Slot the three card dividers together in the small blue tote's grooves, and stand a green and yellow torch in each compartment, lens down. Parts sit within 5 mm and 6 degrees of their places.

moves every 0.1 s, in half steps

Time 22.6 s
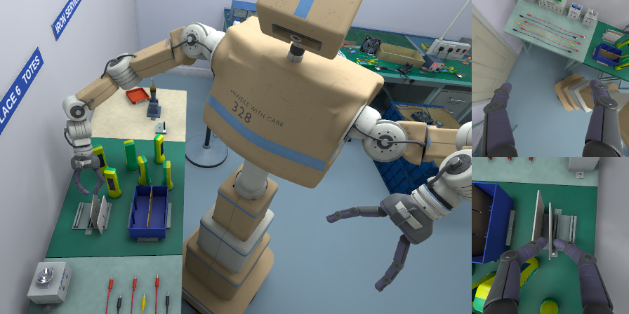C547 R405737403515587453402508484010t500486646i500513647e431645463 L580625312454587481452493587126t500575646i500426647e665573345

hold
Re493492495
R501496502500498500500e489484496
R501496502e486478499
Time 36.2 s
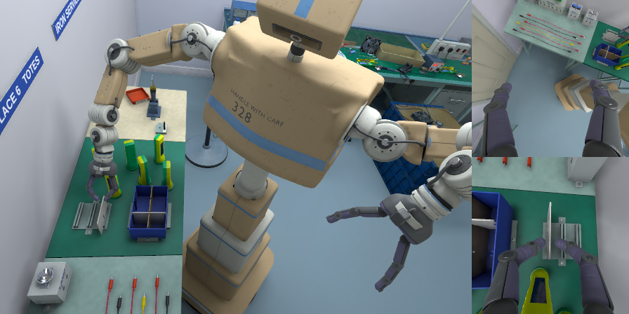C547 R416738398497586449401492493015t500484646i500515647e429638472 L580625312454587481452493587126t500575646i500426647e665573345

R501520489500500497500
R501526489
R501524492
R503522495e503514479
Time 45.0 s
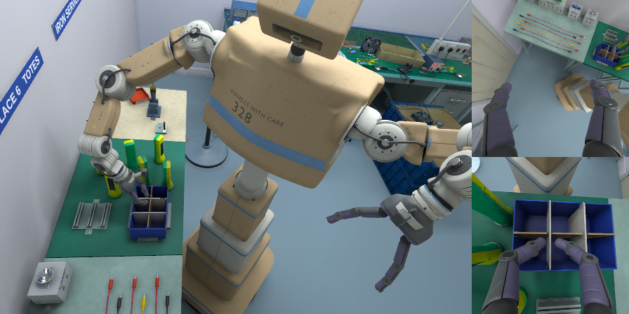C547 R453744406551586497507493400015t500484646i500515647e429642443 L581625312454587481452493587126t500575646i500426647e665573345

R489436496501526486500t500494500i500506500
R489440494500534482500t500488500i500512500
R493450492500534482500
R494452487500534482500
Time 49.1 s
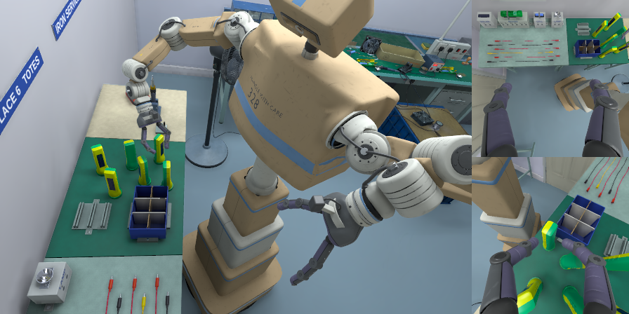C547 R460716446543569442420500440038t500472646i500527647e464633515 L546625315450587501491493599126t500575646i500426647e637573310

hold
R509502495499512498500t500499500i500501500
R516508491496524498500
R523510490494534500500
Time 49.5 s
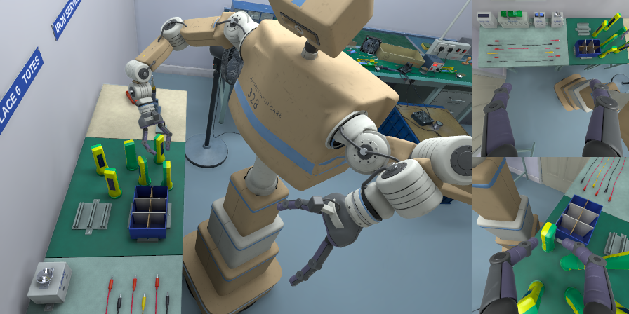C547 R461717445539569438415500447040t500472646i500528647e467634518 L546625315450587502491493599126t500575646i500426647e637573310

R525512489494538500500i500501500
R525512486495540497500
R524512485495540497500
R522508486493536498500
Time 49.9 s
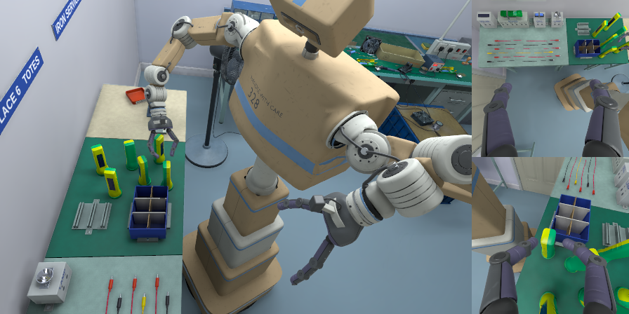C547 R465720442524566429405500468041t500471646i500528647e475636527 L546625315450587502491493599126t500575646i500426647e637573310

R518506490494530500500
hold
R504500499
R501500502500502500500
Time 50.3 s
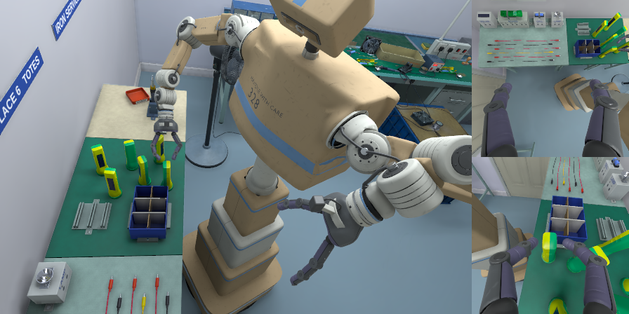C547 R467721440512564424401500484041t500471646i500528647e478637529 L546625315450587502491493599126t500575646i500426647e636573310

hold
hold
hold
R503510495
R505524490
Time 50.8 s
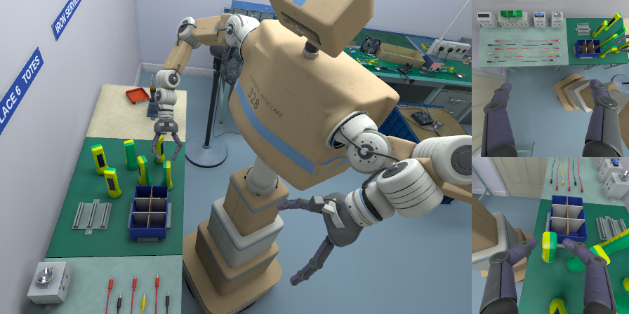C547 R467722440512564424401500484041t500471646i500528647e478637529 L546625315450587501491493599126t500575646i500426647e637573310

R505532488
R504532489t500504500i500495500
R502528490
R503524492t500504500i500495500
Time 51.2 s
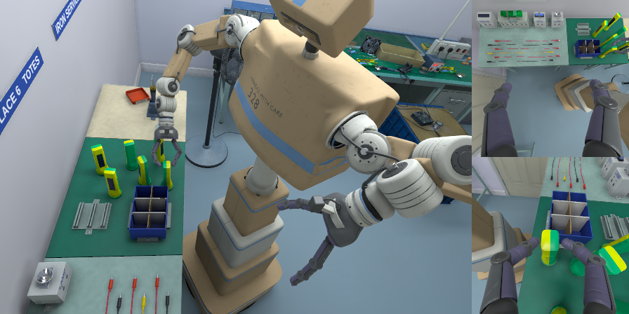C547 R468729437512564424401500484035t500474646i500525647e479643525 L546625315450587502491493599126t500575646i500426647e636573310

R503514495t500504500i500495500
R503504500t500504500i500495500
Rt500504500i500495500
Rt500500501i500498499
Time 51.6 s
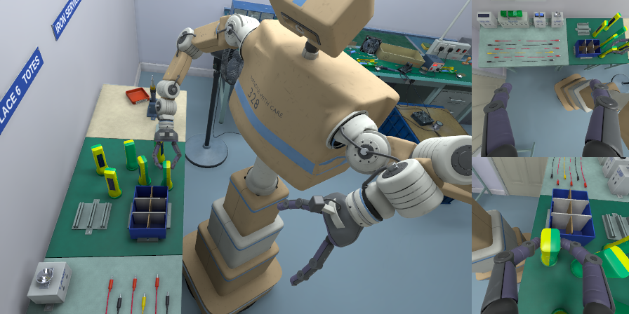C547 R468731437512564424401500484027t500478646i500522647e479645524 L546625315450587502491493599126t500575646i500426647e637573310

Rt500509497i500484494
Rt500519492i500471486
Rt500527487i500463480
hold
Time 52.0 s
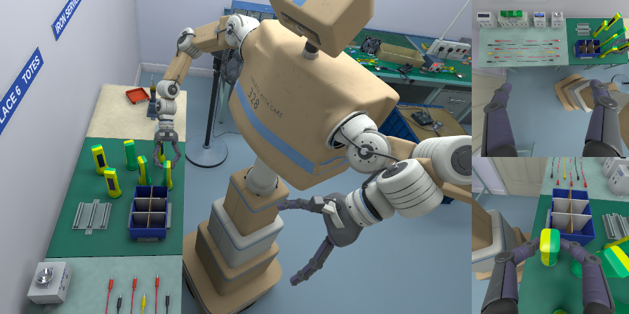C547 R468731437512564424401500484024t500479645i500519646e479645524 L546625315450587502491493599126t500575646i500426647e637573310

hold
hold
R500496500
hold
hold
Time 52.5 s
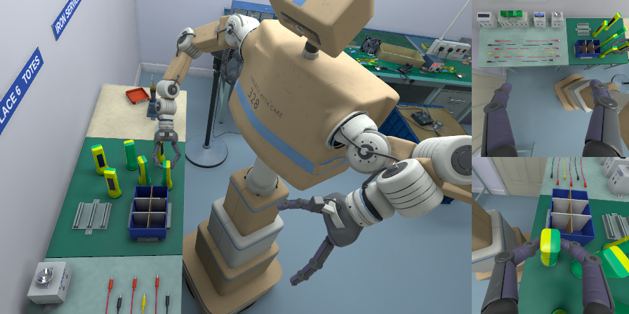C547 R468731437512564424401500484023t500480645i500519646e479645524 L546625315450587502491493599126t500575646i500426647e637573310

R501496502
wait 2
R501476502
R501452502500504500500
R500422500500508500500
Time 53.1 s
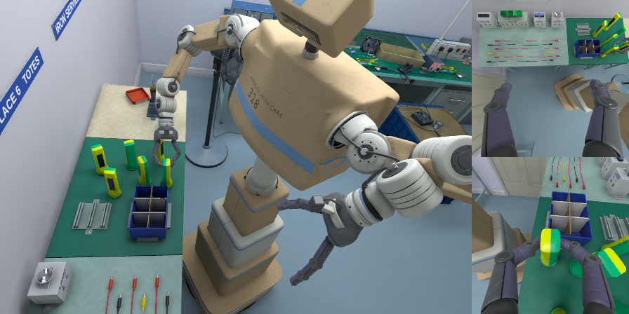C547 R467728437512564424401500485023t500480645i500519646e479642526 L546625315450587502491493599126t500575646i500426647e637573310

R499404496500514500500
R483398480500518500500
R466408461500520500500e483466504
R448440437497518500500e475504474
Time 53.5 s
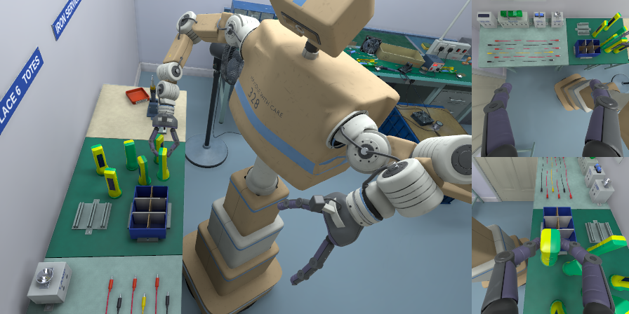C547 R464708433502565424400500497023t500480645i500519646e477632531 L546625315450587501491493599126t500575646i500426647e636573310

R441472417497518500500e471536448
R449492401500518500500
R463496394500518500500
R479498388498518501500
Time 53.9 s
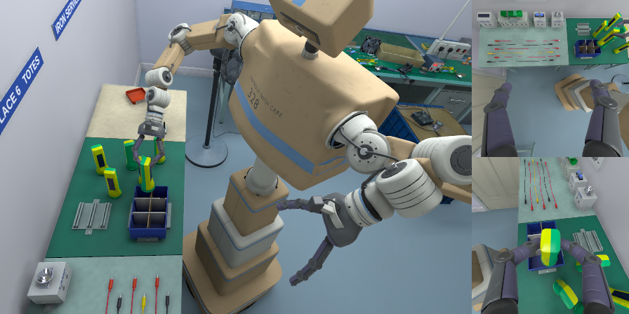C547 R452705413493564424400501510023t500480645i500519646e472641518 L546625315450587501491493599126t500575646i500426647e636573310

R491500386498518501500
R502504390501516502500
R507506398501516502500
R510506420500512500500
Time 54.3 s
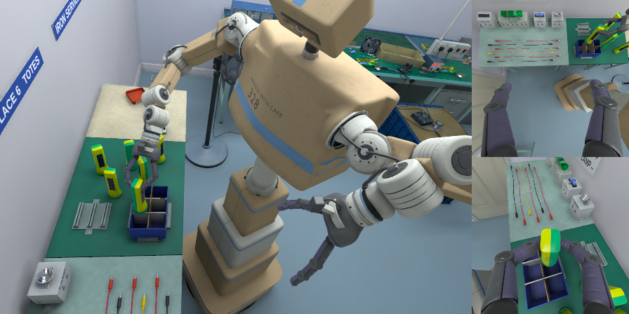C547 R451706390484564425402500521023t500480645i500519646e470653499 L546625314450587501491493599126t500575646i500426647e637573310

R508504448500508500500
R505502475
hold
hold
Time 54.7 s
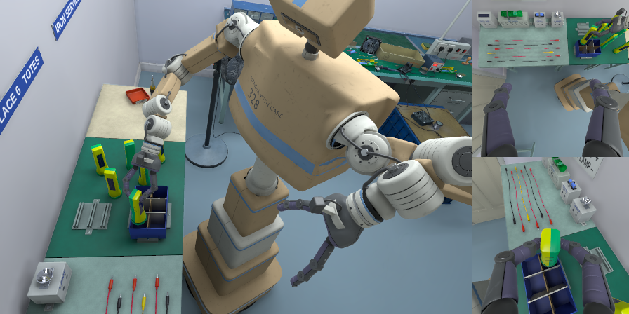C547 R452707383481565426403500525023t500480645i500519646e471655492 L546625314450587502491493599126t500575646i500426647e637573310

hold
hold
hold
hold
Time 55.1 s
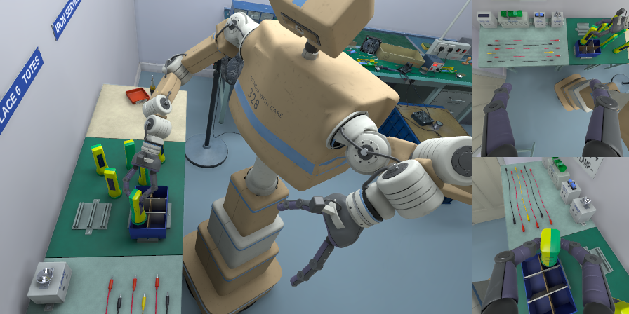C547 R452707383481564426403500525023t500480645i500519646e471655492 L546625314450587502491493599126t500575646i500426647e637573310

hold
hold
R501498504
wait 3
R501500502
R500504500501500502500
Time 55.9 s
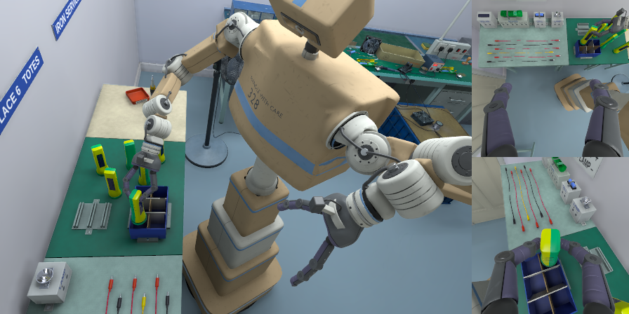C547 R452707383481564426403500525023t500480645i500519646e471656492 L546625314450587502491493599126t500575646i500426647e637573310

R501512502
R500518503
R501524504e503504495
R501528504e505504493
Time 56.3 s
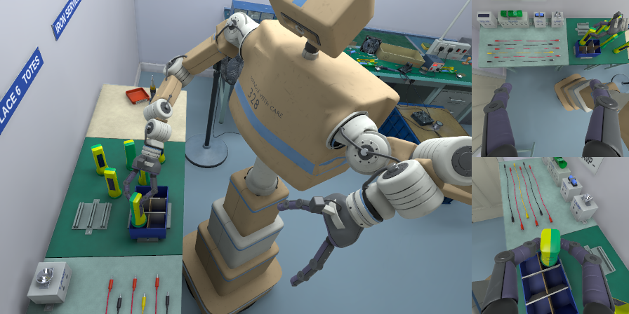C547 R452712383481565426403499524023t500480645i500519646e472657491 L546625314450587502491493599126t500575646i500426647e637573310

R500536503e508510491
R501544502e514514488
R503550503e515516487
R501552504
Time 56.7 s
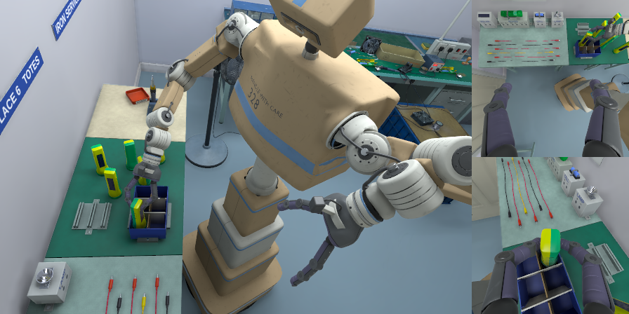C547 R452722383481565426403500524023t500480645i500519646e474659489 L546625314450587502491493599126t500575646i500426647e637573310

R501548504
R503540503
R501528502
R500520503
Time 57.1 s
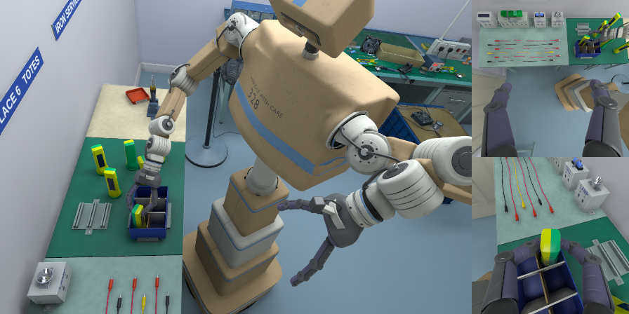C547 R452730383481565426403499524023t500480645i500519646e477662486 L546625314450587502491493599126t500575646i500426647e637573310

R500508503
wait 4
Rt500513495i500480493
Rt500499500i500499500
Rt500498500i500502500
Rt500496500i500504500
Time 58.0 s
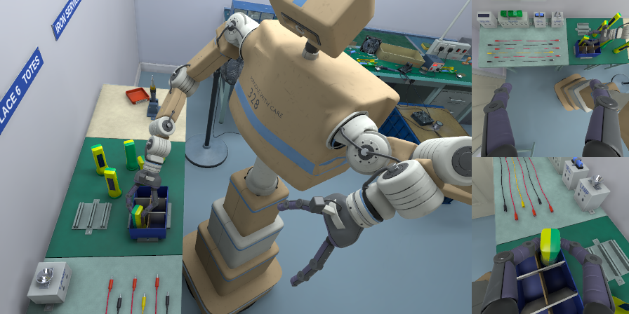C547 R452730383481565426403499525027t500478645i500521646e478662485 L546625314450587502491493599126t500575646i500426647e637573310

Rt500495500i500506500
Rt500494500i500507500
Rt500496500i500504500
Rt500498500
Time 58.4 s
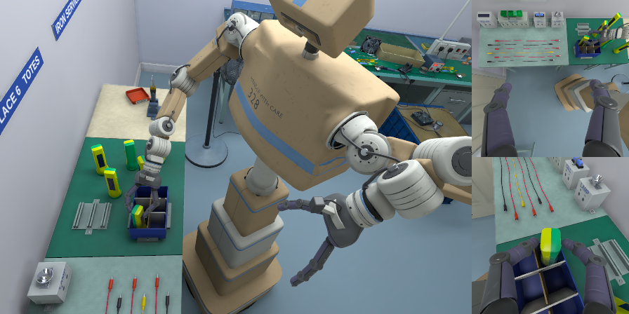C547 R452731383481565426403499524039t500472645i500528646e478662485 L546625314450587502491493599126t500575646i500426647e637573310

R501484504t500500501
R502464509
R500448518500504500500t500495501i500505501
R499444530500510500500t500495500i500505500e490486543
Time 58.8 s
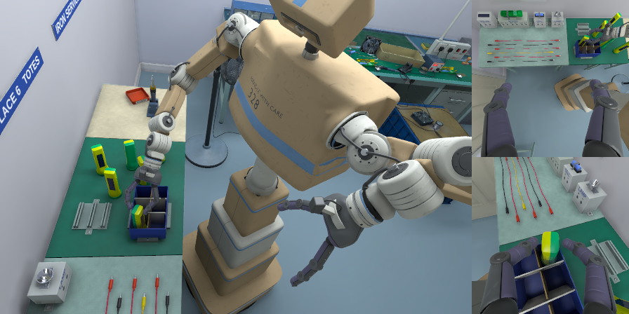C547 R452725384480565427403499525041t500471646i500528646e476661489 L546625314450587502491493599126t500575646i500426647e637573310

R500454545498520501500e501490552
R500476561498528501500
R499494581497534500500i500501500
R496502602497538500500
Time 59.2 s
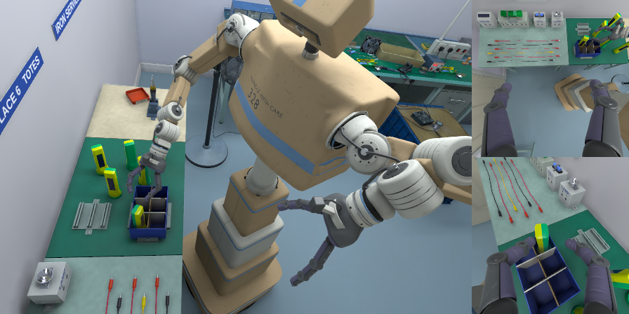C547 R451719396467565431409499543050t500467646i500532646e479660501 L546625314450587502491493599126t500575646i500426647e637573310

R495504613498540501500
R492504616497540503500e541492568
R492504616497540503500e540490561
R493506617498542501500e540490555
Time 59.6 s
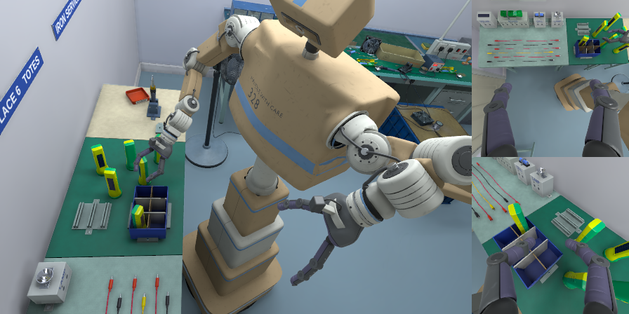C547 R449720419449563441424500565050t500467646i500533646e487658516 L546625315450587502491493599126t500575646i500426647e637573310

R495504610500540503500e539492545
R495504595500534503500
R495502571500526503500
R496502544500516503500
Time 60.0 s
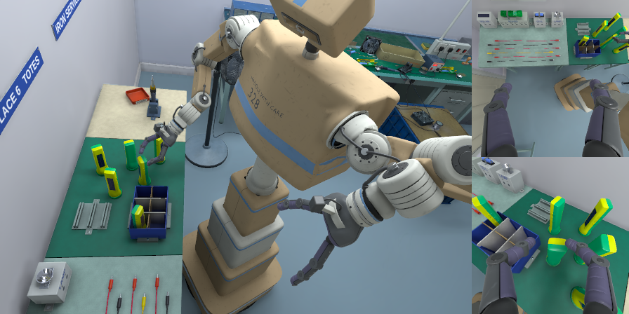C547 R448721439437563455442500581050t500467646i500533646e494656524 L546625315450587502491493599126t500575646i500426647e636573310

R497500524500510503500
hold
hold
hold
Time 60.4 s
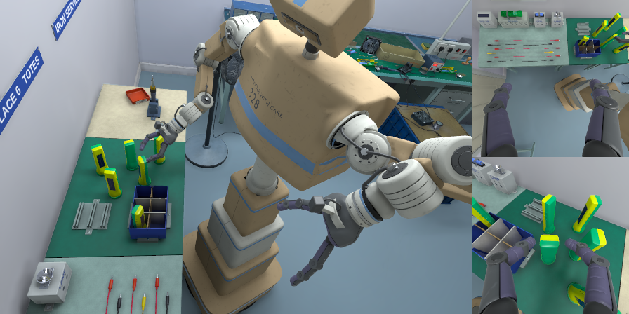C547 R447721442434562458446500584050t500467646i500533646e495656524 L546625315450587502491493599126t500575646i500426647e636572310

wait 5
R503498500
hold
hold
hold
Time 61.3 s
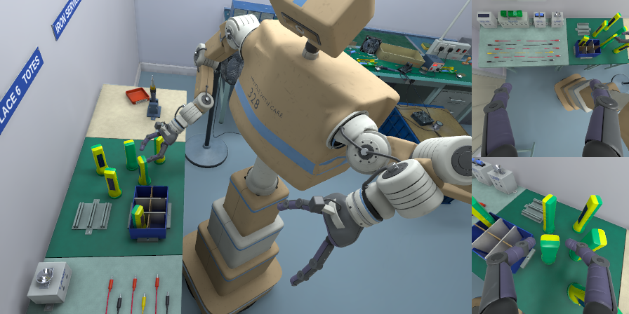C547 R448721441434562458446500584050t500467646i500533646e495657524 L546625315450587502491493599126t500575646i500426647e636572310

R497510500
R492524497
R489532494
R490532495t500505500i500495500
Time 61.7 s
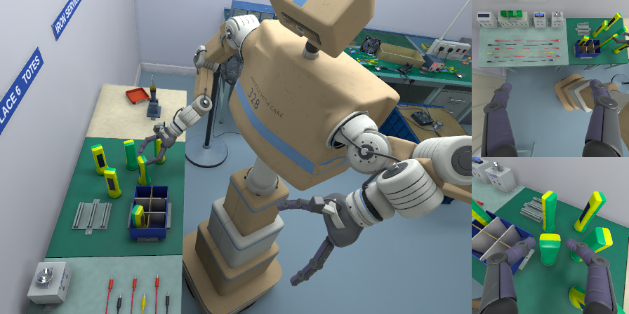C547 R446726441434562458446500584050t500467646i500533646e496659522 L546625315450587502491493599126t500575646i500426647e636572310

R493528495
R495524497t500505500
R499514498t500505500i500495500
Rt500505500i500495500
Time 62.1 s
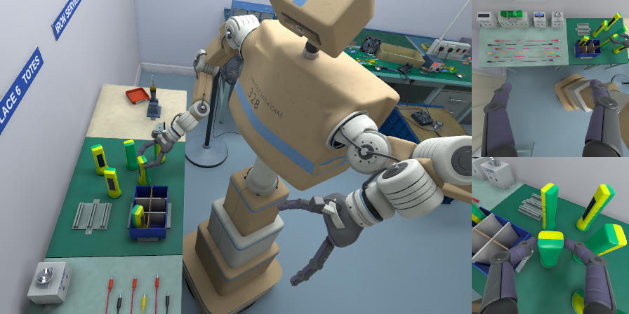C547 R445731439434562457446500584039t500472646i500528646e496661519 L546625315450587502491493599126t500575646i500426647e636573310

Rt500505500
Rt500505498i500493498
Rt500515495i500478492
Rt500524490i500464484
Rt500526489i500462482
Rt500527489i500462482
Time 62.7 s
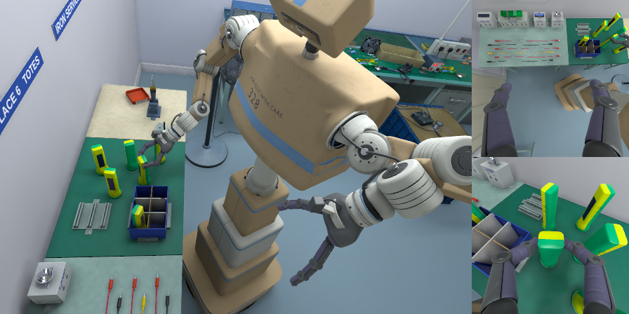C547 R445731439434562458446500584033t500476645i500525646e496661519 L546625315450587502491493599126t500575646i500426647e636573310

R501494502
R501478502
R501460502t500526489
R501434502500498500500e480472523
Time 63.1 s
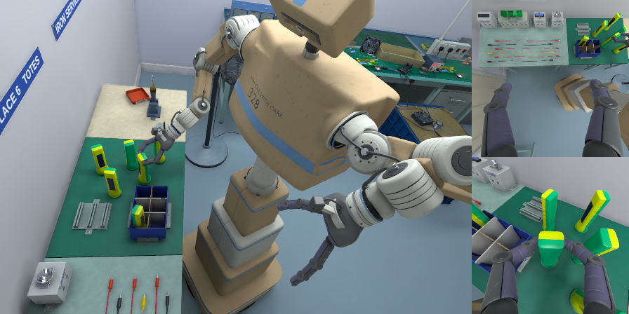C547 R445726439434562458445500584033t500476645i500525646e496660521 L546625315450587502491493599126t500575646i500426647e636573310

R502414499500496500500
R508406482500496500500
R518412460500494500500
R529436433498494501500
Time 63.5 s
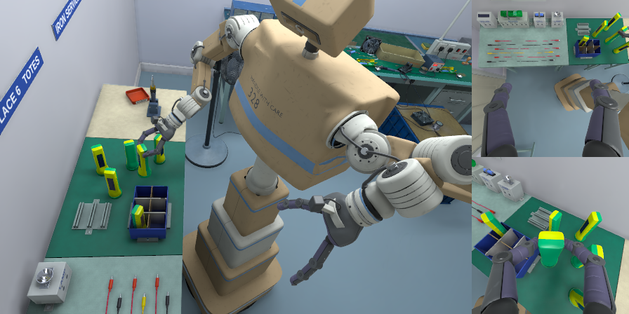C547 R447708434436563455442499582033t500476645i500525646e492655523 L546625315450587501491493599126t500575646i500426647e636572310

R537464415498494501500
R542486405500494500500e526568411
R543496404500494500500e530562400
R545500402e533554395
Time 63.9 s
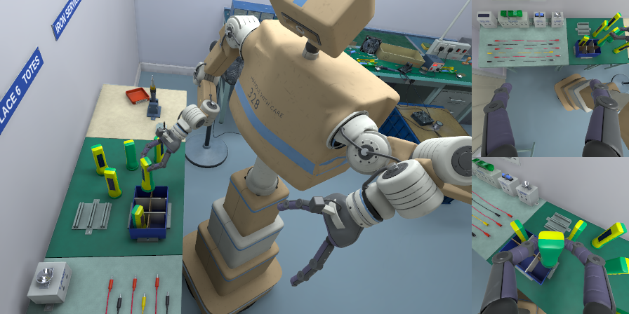C547 R455706414438563453439500579033t500476645i500525646e497668507 L546625314450587502491493599126t500575646i500426647e636572310

R545502402498496501500e537544393
R543500404498494501500e533532397
R542500408500494500500e529522403
R538500416e524512412
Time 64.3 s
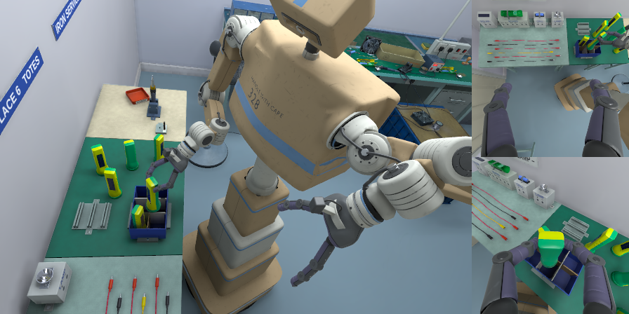C547 R463706396439562450437500577033t500476645i500525646e504675486 L546625314450587502491493599126t500575646i500426647e636572310

R533500429500496500500
R523498451
R515498474
R506498492
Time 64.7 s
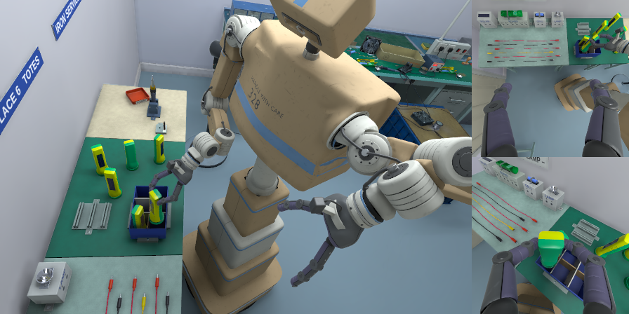C547 R468707384440562450435499576033t500476645i500525646e508675474 L546625314450587502491493599126t500575646i500426647e636572310

hold
hold
hold
hold
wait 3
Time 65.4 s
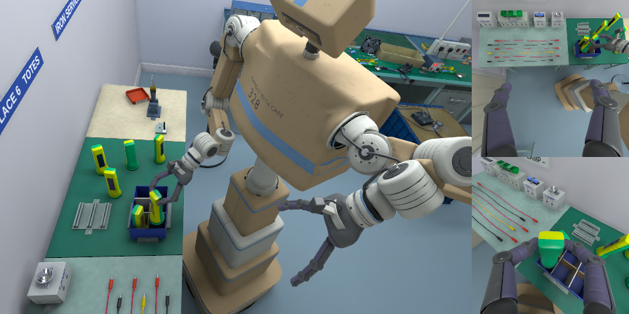C547 R468707384440562449435500576033t500476645i500525646e508675474 L546625314450587502491493599126t500575646i500426647e636572310

R500498506
hold
hold
hold
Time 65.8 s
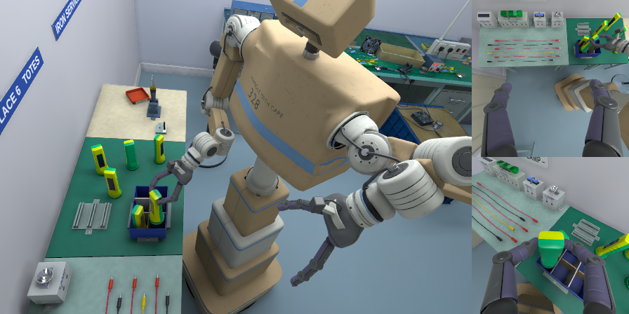C547 R468707385440562449435500576033t500476645i500525646e508675474 L546625314450587502491493599126t500575646i500426647e636572310

R500500500500498500500
R502504499
R500510500
R501516502500500500500
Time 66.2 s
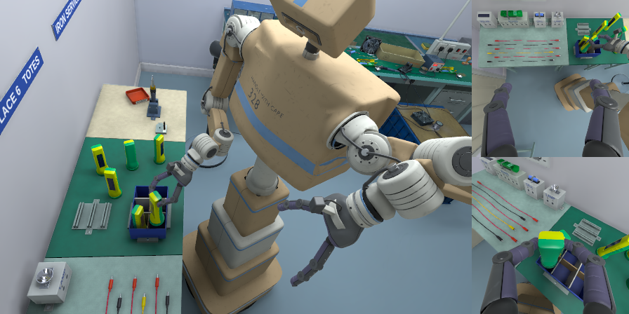C547 R468709384441562449435499576033t500476645i500525646e508676475 L546625314450587502491493599126t500575646i500426647e636572310

R501524504
R501528504
R503536503
R503544503e501502504
